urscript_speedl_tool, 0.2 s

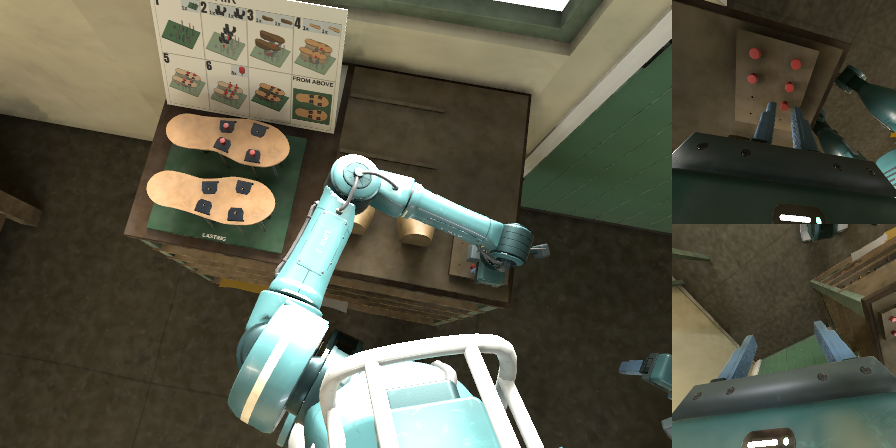R 560 913 -44, 1 100 -1, -88 1 48, 80. L 310 1051 190, 0 100 2, -19 1 -98, 22. Base. Camera 1951, 0 97 26, 100 0 0

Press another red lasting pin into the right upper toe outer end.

speedl(in_tool([0.000, 0.000, 0.000, 0.00, 0.00, 0.00]), a=5) # right
rq_move(68) # right
speedl(in_tool([-0.002, 0.001, 0.018, 0.00, 0.00, 0.00]), a=5) # left
rq_move(203) # left
set_base([0.000, 0.000, 0.00])
